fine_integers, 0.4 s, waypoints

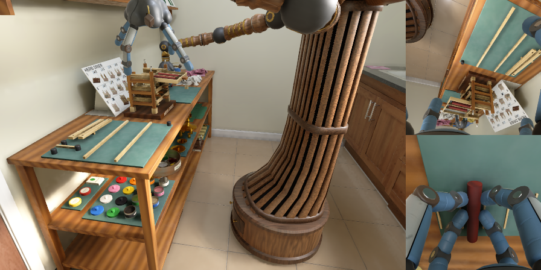R 755 -671 837, 0 0 -100, 84 55 0, 26, tips 0 -23 177, 25 1 178, 2 23 177, -22 -3 177. L 674 404 1187, 5 -25 -97, 56 81 -18, 180, tips 0 100 179, 146 0 157, 0 -99 179, -146 0 158. Base. Camera 536 1191 1302, -3 -90 -44, -100 3 0
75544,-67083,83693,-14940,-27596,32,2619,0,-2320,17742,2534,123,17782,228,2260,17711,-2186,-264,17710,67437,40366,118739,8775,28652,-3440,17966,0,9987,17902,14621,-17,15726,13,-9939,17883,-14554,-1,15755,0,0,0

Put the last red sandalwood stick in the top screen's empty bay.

73967,-63663,90159,-14973,-27658,7,1174,0,-2015,17634,1727,-278,17381,-398,1572,17421,-1509,555,17398,67341,40363,118806,8772,28641,-3454,17976,0,9983,17904,14615,-18,15733,13,-9972,17876,-14554,-1,15754,13,13,0
